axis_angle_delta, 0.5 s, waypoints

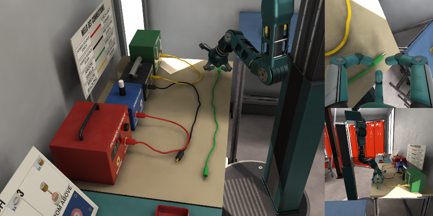R 174 -314 38, -16 -56 -81, -95 -15 29, 34, tips 0 -26 136, 22 13 136, -22 13 137. Base. Camera 543 1099 943, -5 -78 -62, -99 10 -5

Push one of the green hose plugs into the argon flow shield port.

position: -0.1 0.0 -0.4; rotation: -0.28 0.16 -0.95 0.6; gripper: 3.4; thumb: 0.0 -0.1 0.1; index: 0.0 0.0 0.0; middle: -0.1 0.0 0.0
base: 0.0 0.0 0.0
